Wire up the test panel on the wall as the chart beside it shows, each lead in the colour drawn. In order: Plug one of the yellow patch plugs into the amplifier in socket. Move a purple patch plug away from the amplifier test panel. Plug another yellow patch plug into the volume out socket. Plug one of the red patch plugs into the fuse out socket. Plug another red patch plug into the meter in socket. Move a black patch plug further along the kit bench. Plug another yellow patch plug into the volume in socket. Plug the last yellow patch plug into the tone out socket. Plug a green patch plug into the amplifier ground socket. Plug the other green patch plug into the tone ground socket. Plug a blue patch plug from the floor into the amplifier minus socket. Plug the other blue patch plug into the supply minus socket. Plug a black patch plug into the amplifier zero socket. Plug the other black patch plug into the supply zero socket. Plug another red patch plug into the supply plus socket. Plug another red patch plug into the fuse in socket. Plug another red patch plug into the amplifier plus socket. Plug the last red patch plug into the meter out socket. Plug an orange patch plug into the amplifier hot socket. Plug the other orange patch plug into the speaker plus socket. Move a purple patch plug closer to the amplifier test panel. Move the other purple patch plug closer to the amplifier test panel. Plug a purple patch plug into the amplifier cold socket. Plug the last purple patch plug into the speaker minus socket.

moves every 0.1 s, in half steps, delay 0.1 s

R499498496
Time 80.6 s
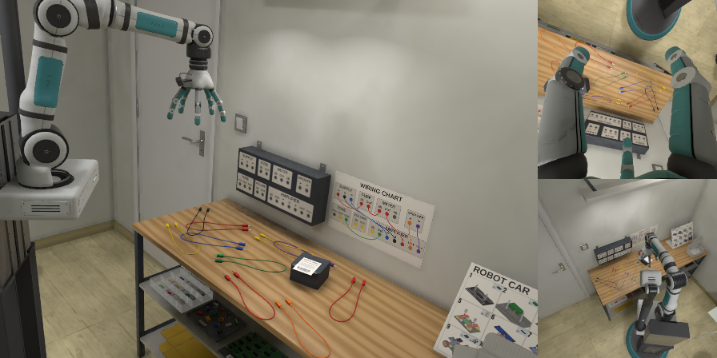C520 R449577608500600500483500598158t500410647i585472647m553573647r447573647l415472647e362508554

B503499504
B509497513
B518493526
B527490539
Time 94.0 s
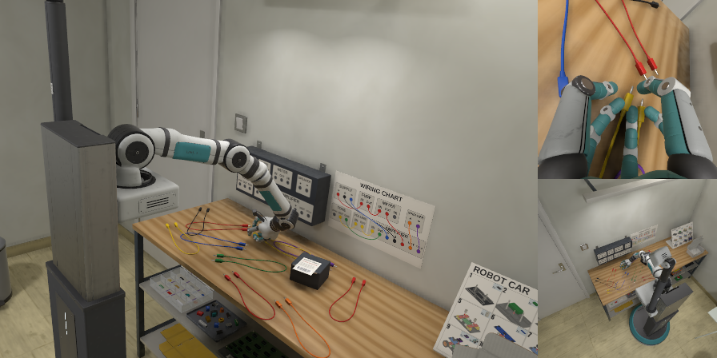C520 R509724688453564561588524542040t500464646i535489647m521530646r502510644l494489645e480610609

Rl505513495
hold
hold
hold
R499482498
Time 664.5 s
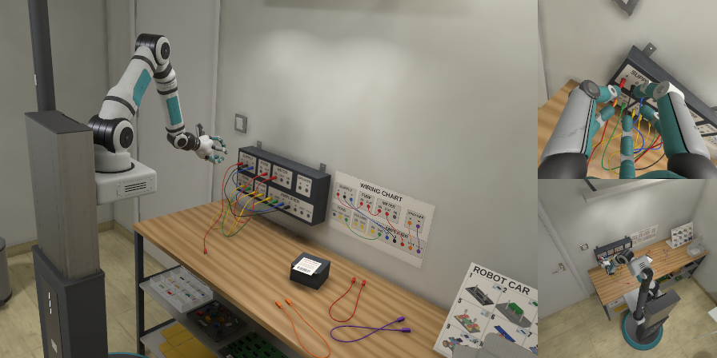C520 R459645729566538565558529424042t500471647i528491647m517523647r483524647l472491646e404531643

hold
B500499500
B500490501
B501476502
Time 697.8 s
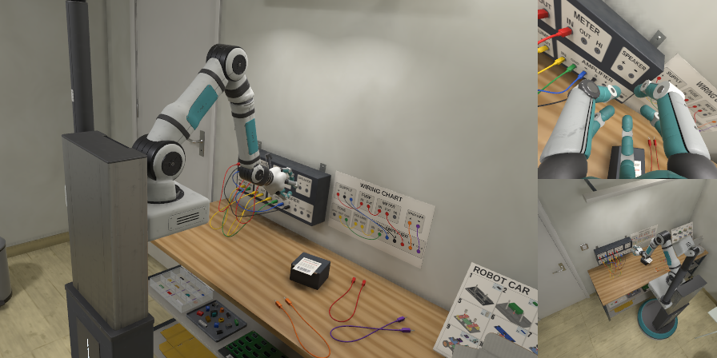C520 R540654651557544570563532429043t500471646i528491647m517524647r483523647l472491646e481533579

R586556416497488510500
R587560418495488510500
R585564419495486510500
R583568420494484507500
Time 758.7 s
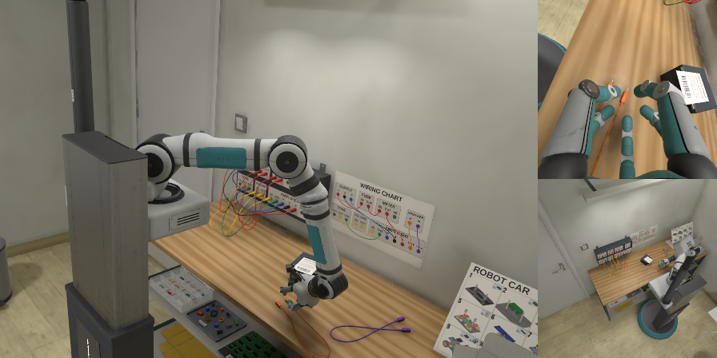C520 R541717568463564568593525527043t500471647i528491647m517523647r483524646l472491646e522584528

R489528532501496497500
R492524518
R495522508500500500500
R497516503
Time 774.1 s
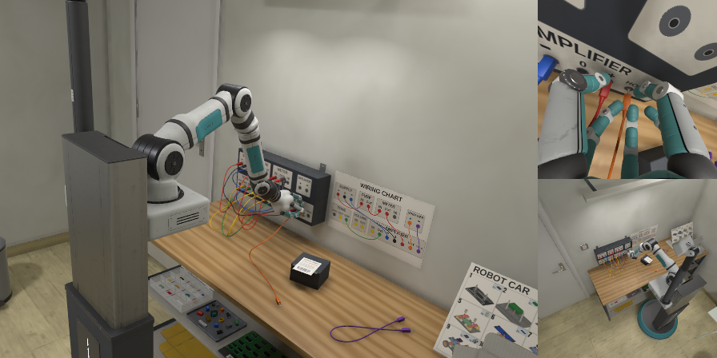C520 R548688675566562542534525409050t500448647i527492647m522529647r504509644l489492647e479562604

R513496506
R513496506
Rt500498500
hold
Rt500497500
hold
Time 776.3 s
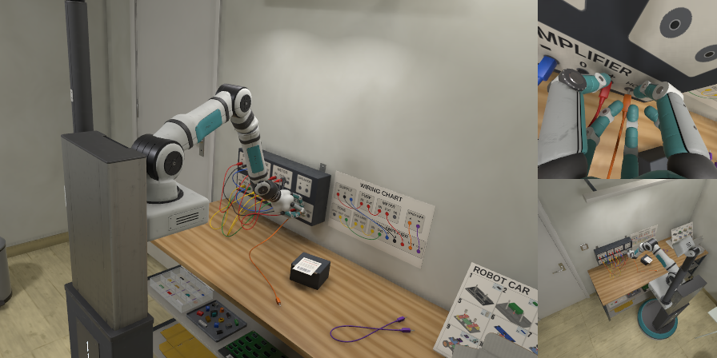C520 R548688675566562542534525409050t500448646i527492647m522529647r504509644l489492647e479562604

R504494499
R504494499t500499501
Rt500500501
hold
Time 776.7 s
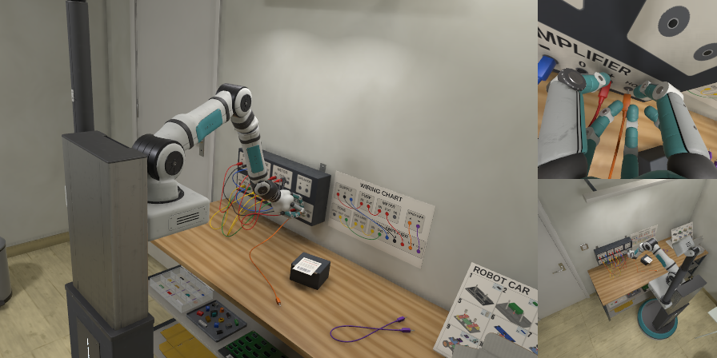C520 R548688675566562542534525409049t500448646i527492647m522529647r504509644l489492647e479562604

hold
hold
Rt500512501
Rt500525501
Rt500523500
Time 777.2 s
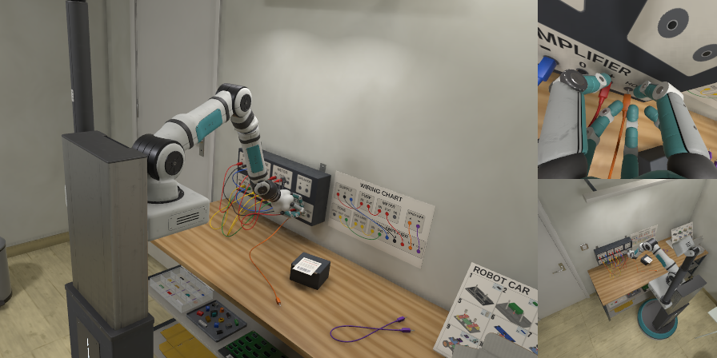C520 R548688675567562542533526409045t500454647i527492647m522529647r504509644l489492647e479562604

hold
hold
hold
hold
hold
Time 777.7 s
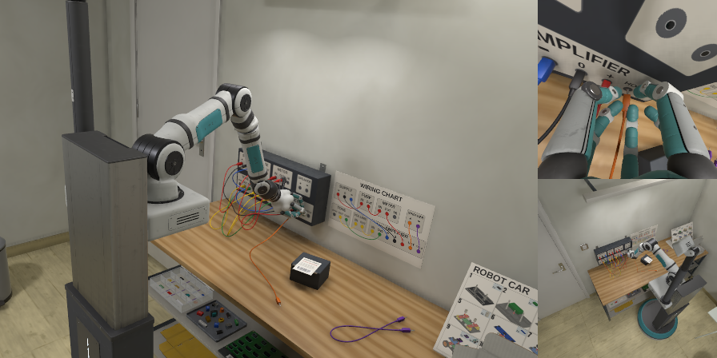C520 R548688675567562542533526409033t500473647i527492647m522529647r504508644l488492647e478562604

hold
R503498497505500496500
R501498497509500490500
R501498497509502490500
R501498497509502490500
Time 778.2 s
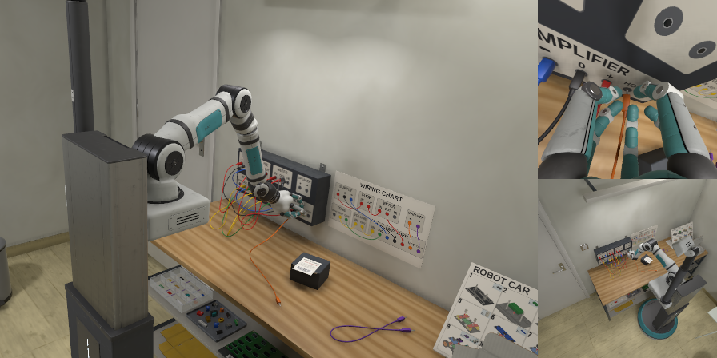C520 R548688675570557544534528410033t500473647i527492647m522529647r504508644l488492647e478563605

R504498499
R507498502503500497500
R510496505
R513494506
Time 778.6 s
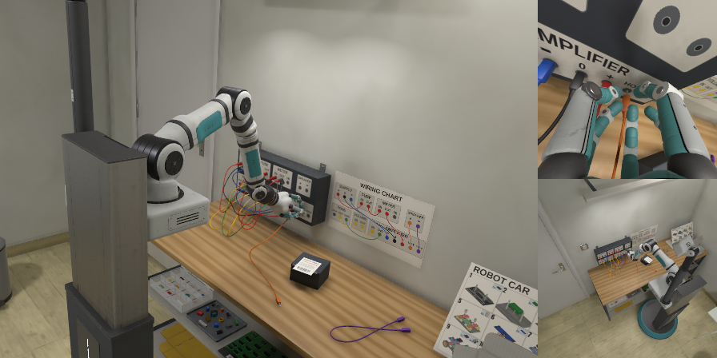C520 R549688675571553546535530411033t500473647i527492647m522529647r504509644l488493647e479565605

R510496505
R507496502
hold
hold
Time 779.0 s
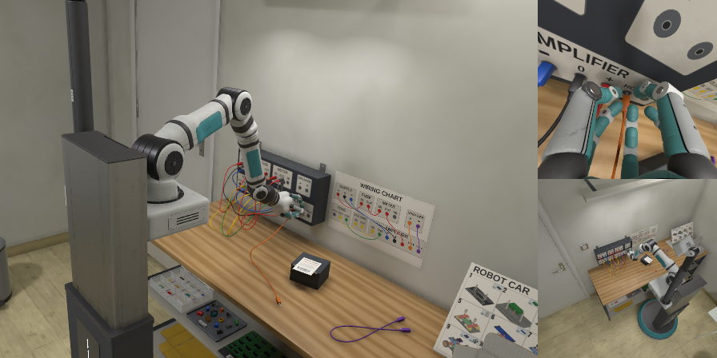C520 R549688676571554546535530411033t500473647i527492647m522529647r504509644l488493647e479565605

hold
hold
Rt500505500i494502500m496495500r496499501l502503498
Rm492490500r494509501l490497500
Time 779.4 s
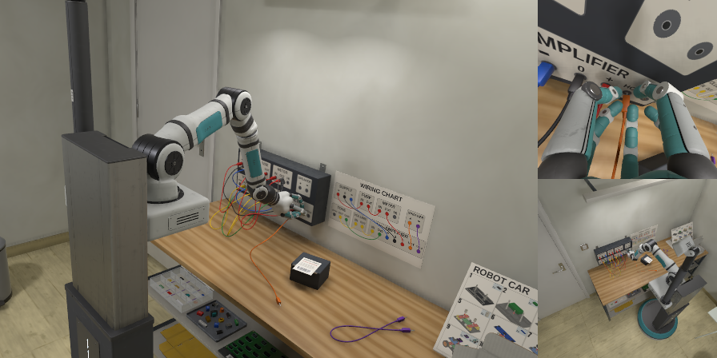C520 R549688676571554546535530411032t500474647i526492647m521529647r504509644l487493647e479565605

Rm492489500l490496500
Rr493509501l490495500
Rr493509500l490494500
Rr495507501l493495502
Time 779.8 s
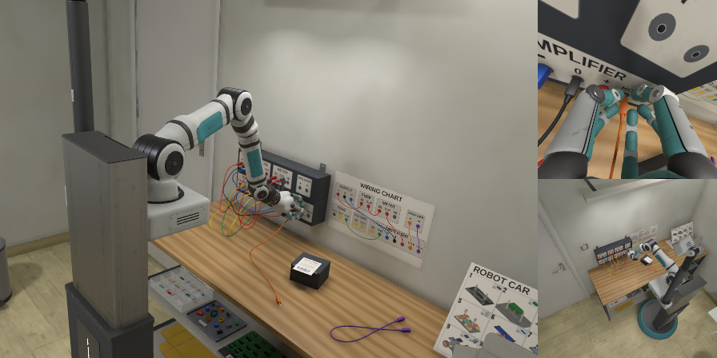C520 R550687676571553546535530411026t500478647i521493647m514519647r497518645l480491645e479565605

Rr497504501l499499502
Rr499501501l501500503
Rl502500502
Rl502500502
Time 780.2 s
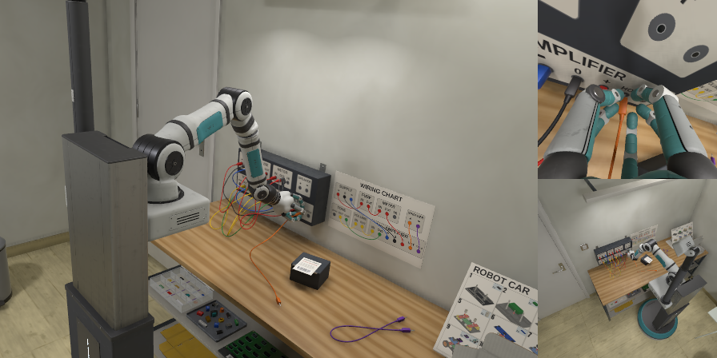C520 R550688676571553546535530411029t500478647i521493647m513518647r494522646l482491647e479565605

Rl501499501
hold
hold
R499500496504498494500l500499499
R497504493508492486500
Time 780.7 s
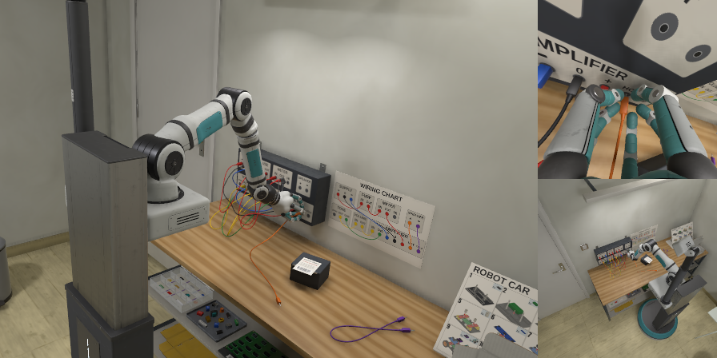C520 R549688676571551547537530412029t500478647i521493647m513518647r494522646l483492648e479566605

R496508491513488478500
R494510489516484475500l497499500
R495510491517482472500
R496510491517482472500r497498501l497501500
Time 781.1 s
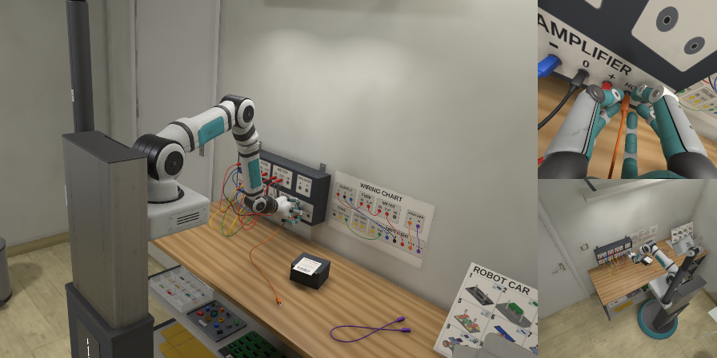C520 R549689675573533560552531420029t500478647i521493647m513518647r494522646l482490647e482574606

R497508493515484477500r495497501l498502500
R498504494511488483500r495497501
R498502494507494491500l499501500
R499500496503498497500r498499500
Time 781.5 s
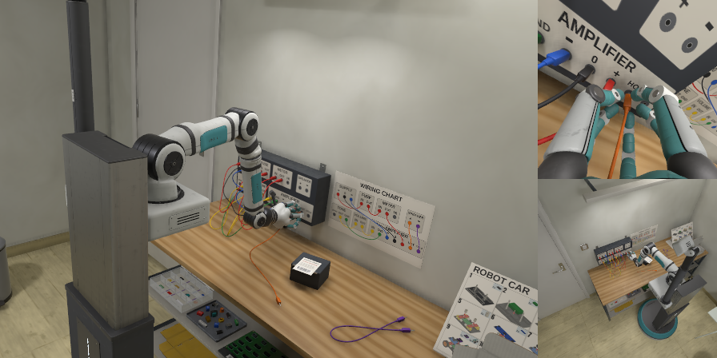C520 R548691674570518569563531428028t500478647i521493647m513518647r489519647l480492647e486582605

hold
hold
Rt500503500i498500500m499499500r500498500l502502500
Rt500506500i494502500m497496500r502496500l506503500
Rt500506500
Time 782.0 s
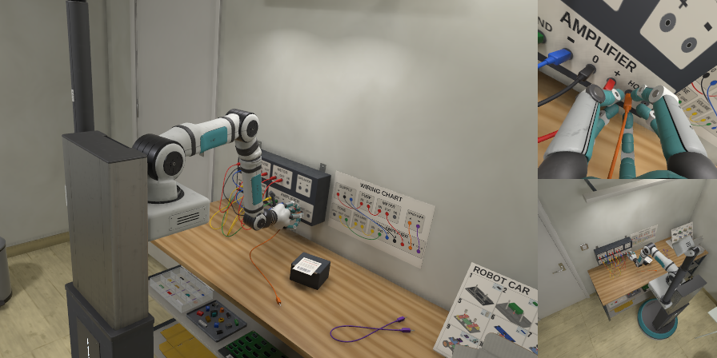C520 R548691674570518569563530428027t500480647i520493647m513517647r488518647l480493647e486583605

Rt500506499i494502499m497496500r503496500l506502499
Rt500506499i494502499m497496500r503496500l506502499
Rt500506500i494502500m497496500r503496500l506502500
Rt500500499m497495500r503496500l505502500
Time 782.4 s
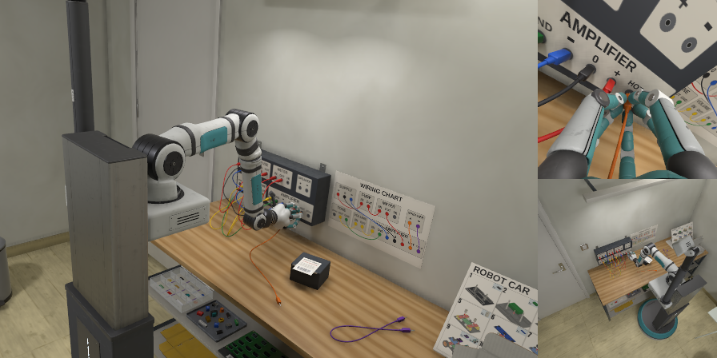C520 R548691675570518569563530428015t500486647i514496647m509513647r491513647l487496647e486583605

Ri500500499m496495500r503495500l501500500
Rt500508496i490503494m494492495r505492495l510503494
Rt500521489i475508482m485480482r514480483l525508481
R501498497t500530480i464513468m478471467r522471468l537513466
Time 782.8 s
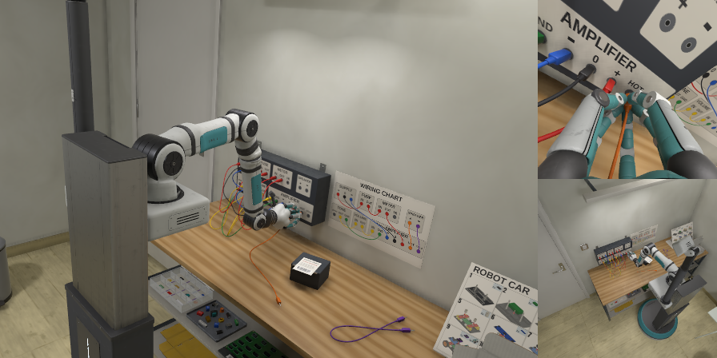C520 R548691674570518569563530428010t500487647i512495647m508510648r492510647l489496647e486583605

Rt500531477i463513464m477469463r523469464l539513462
Ri464512465
Rt500529478l537512464
Ri464512466m477469465
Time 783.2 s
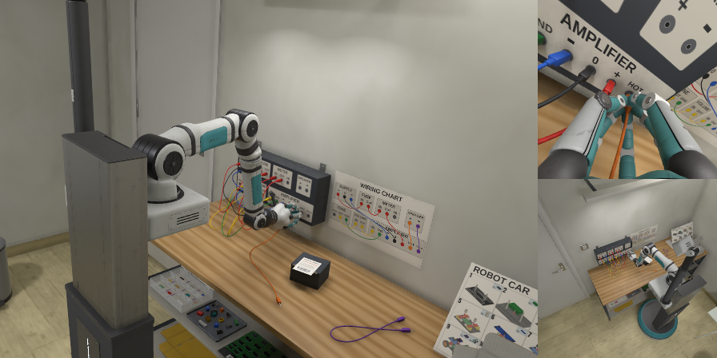C520 R548690675570517569563530429008t500489646i510497646m507510646r492510646l490497646e486583605

hold
hold
R507500502
R516500509
R523500515
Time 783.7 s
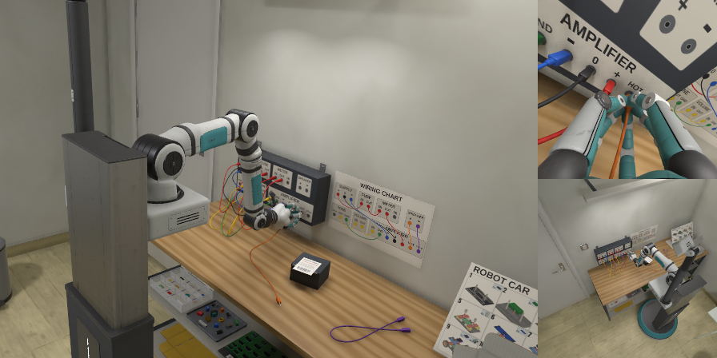C520 R548690675570517569563530429008t500489646i510497646m507510646r492510646l490497646e486583605

R524500519t500529477i464512464l537513463
R527500520
R525500516
hold
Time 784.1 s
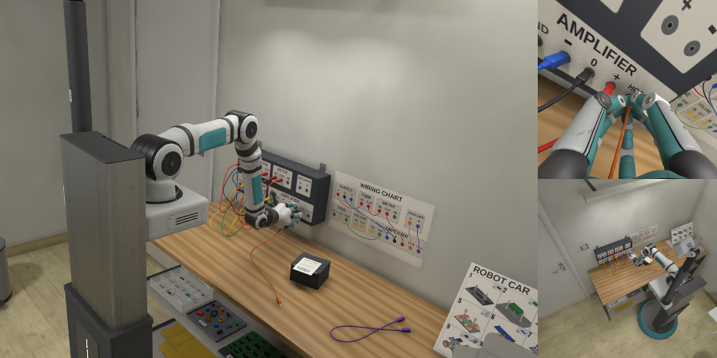C520 R549690676570517569563530429007t500490646i510497645m507510646r492510646l490497646e486584605

hold
hold
hold
hold
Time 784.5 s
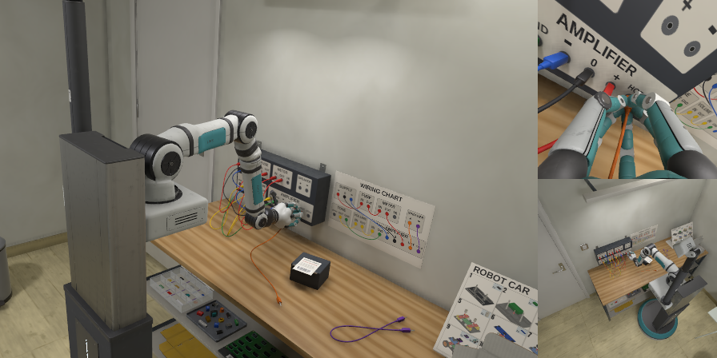C520 R549690676570517569563530429007t500490646i510497645m507510646r492510646l490497646e486584605

R519500510
R511500502
R505500496
R501500491
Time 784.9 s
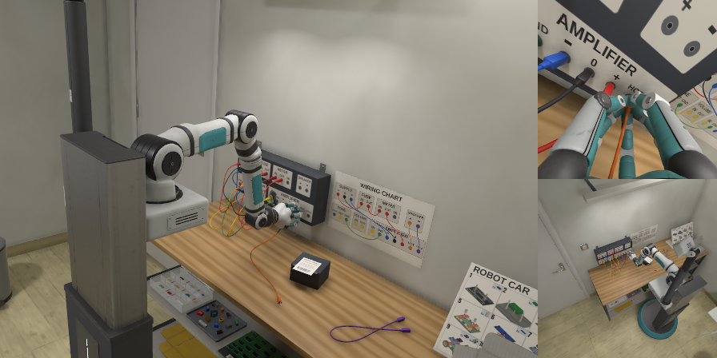C520 R549690676570517569563530429007t500490646i509497645m507510646r492510646l490497646e486583605

R501500491
R501500491
hold
hold
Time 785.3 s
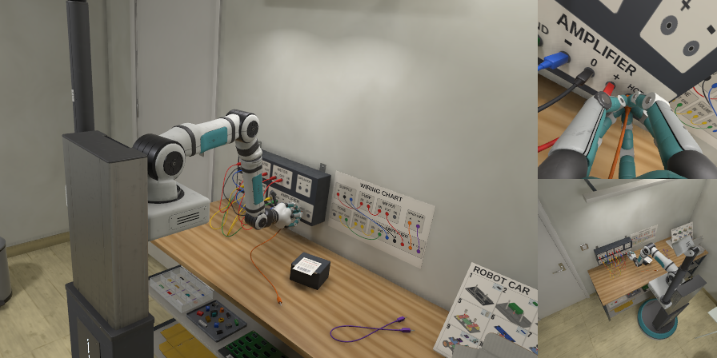C520 R549690676570517569563530429007t500490646i509497645m507510646r492510646l490496646e486583605

hold
R500500494t500516490i479507485m487482485r514482485l522507484
R500498496t500500499i499500500m500499500r500499500l501500500
Rt500499500i501500500m500501500r499500500l499500500
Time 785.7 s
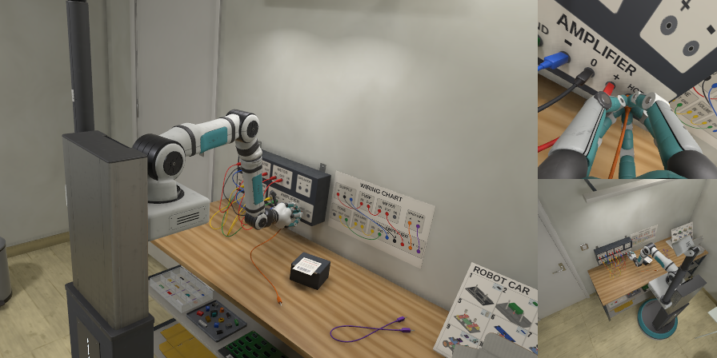C520 R549690676570517569563530429008t500489646i510497646m507510646r492510646l490496646e486583605

R498498494
R487498483t500501499i500500499m500500499r500500499l500501499
R470498466t500500499i500500499m500500499r500500499l500500499
R456490450497500503500t500496499i504499499m503503499r498504499l496499499
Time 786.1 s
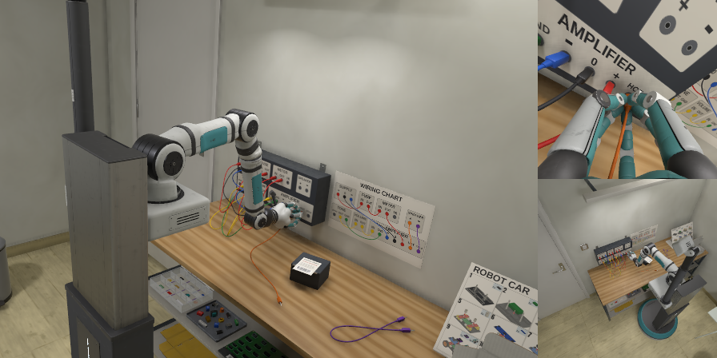C520 R547690674570518569563530428012t500487646i512496646m508511646r491511646l488496647e485581605

R447480445492500507500t500492500i508498500m505507500r496507500l491497500
R445468444486500514500t500489501i512497501m507509501r494510501l488496500
R448460447483500517500t500488501i513496501m507510501r493510501l487496500
R460464457487500516500
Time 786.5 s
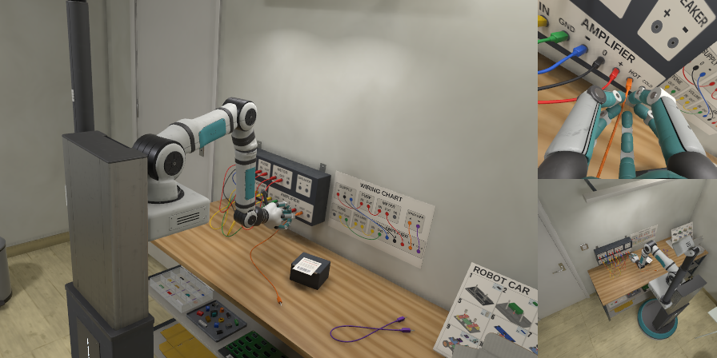C520 R535686662568528567561529426029t500478646i520494646m513518646r486518646l479493646e482565603

R472474472490500512500t500495500r498504500
R486486486
Rm501501500
hold
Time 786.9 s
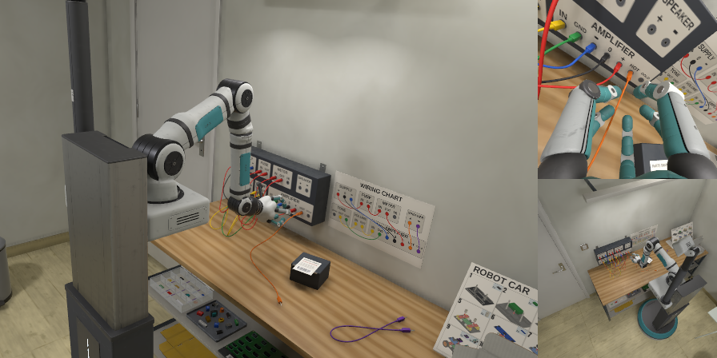C520 R530682657566538565559529424042t500471647i527491646m517523647r483524646l472491646e479558601

hold
R500496489498510501500
R502496478499522503500
R502494467497534503500
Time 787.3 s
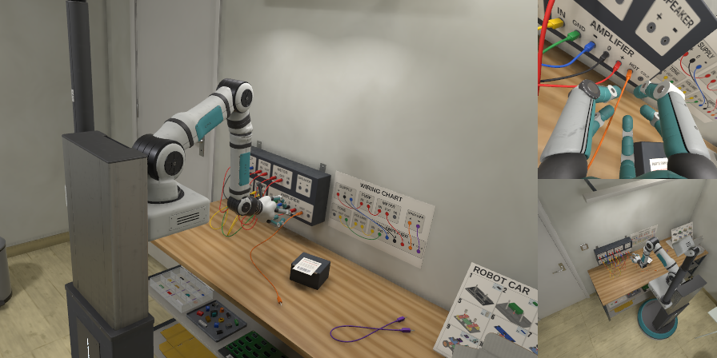C520 R531681655569538561554528421042t500471647i527491646m517524647r483524646l472491646e477557602

R502496459495544504500
R501498451496552506500
R501500446498558507500
R500502444498560507500
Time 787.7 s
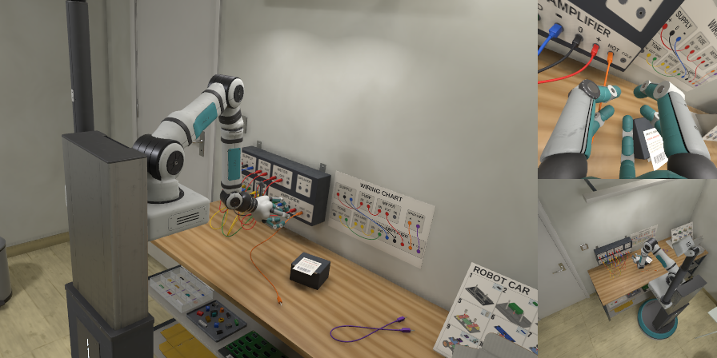C520 R532681645584543533523528407042t500471647i527491646m517524647r483524646l472491646e469555606

R500506442498560507500
R501510440499562509500
R500512438500564511500
R500518438502566510500
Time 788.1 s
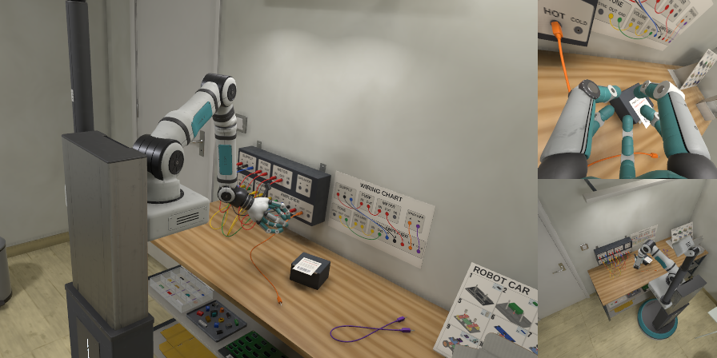C520 R532683632587548493477527406042t500471647i527491646m517524647r483524646l472491646e466556608

R500522438504566509500
R502526437504566509500
R502528437505566509500
R504532437505566509500
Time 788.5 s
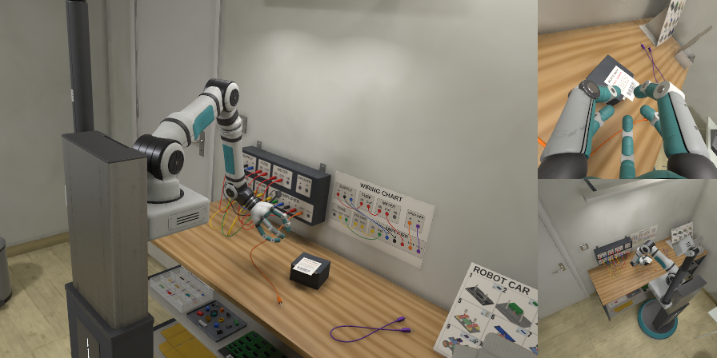C520 R532689617570555454434526430042t500471647i527491646m517524647r483524646l472491646e471562608

R504536437507564506500
R504540437508564505500
R503542439508562505500
R503542445506554504500
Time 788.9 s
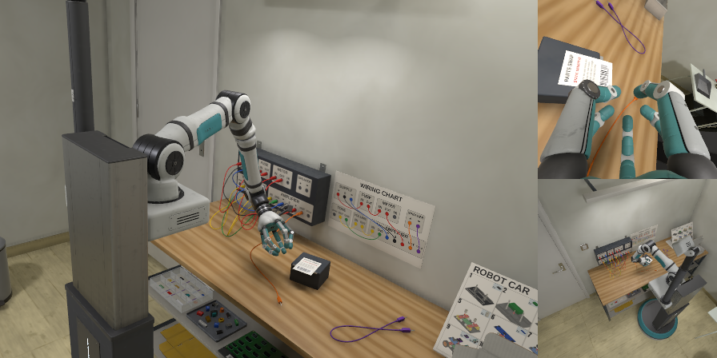C520 R532698603538561430407525472042t500471647i527491646m517524647r483524646l472491646e483571605

R503540456505544502500
R502532471505528502500
R500522483503516501500
R499512492
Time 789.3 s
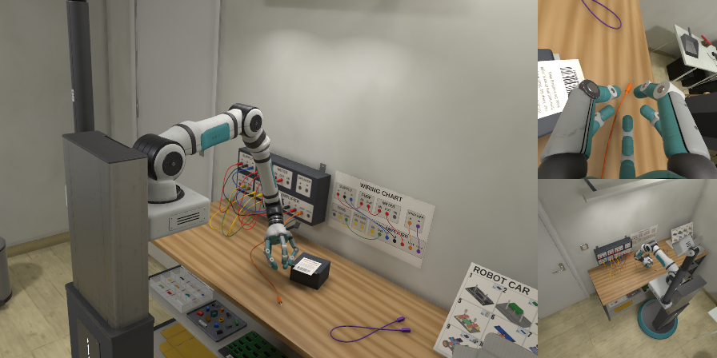C520 R532706595515564425403524500042t500471647i527491646m517524647r483524646l472491646e489579602

hold
hold
hold
R500506483
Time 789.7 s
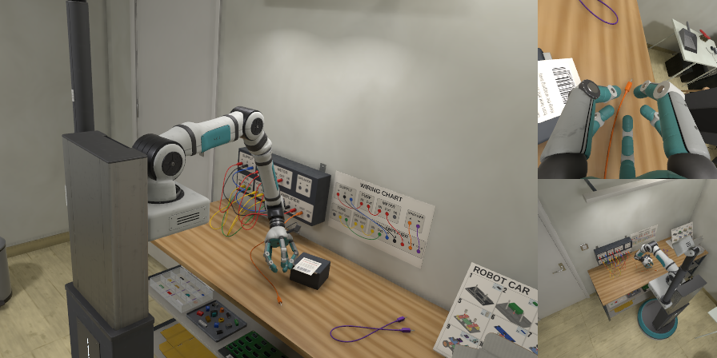C520 R531707595514564424403524502042t500471647i527491646m517524647r483524646l472491646e490579602

R499516468
R498526454502498499500
R498532445502496499500
R499534441
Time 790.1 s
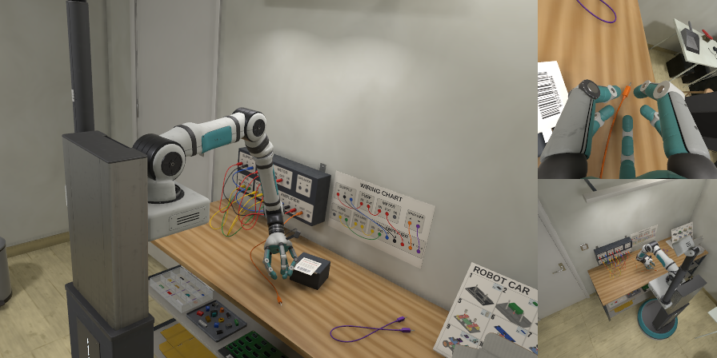C520 R531713586515564425403524501042t500471647i527491646m517524647r483524646l472491646e492581600

R500534442500498500500
R499532451500498500500
R499530464
R500526478500498500500
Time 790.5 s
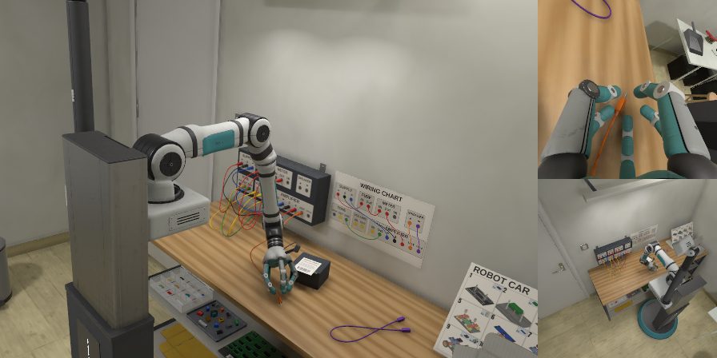C520 R531721575516564425403524500042t500471647i527491646m517524647r483524646l472491646e496585597

R500522489
R498516494
R500510496
hold
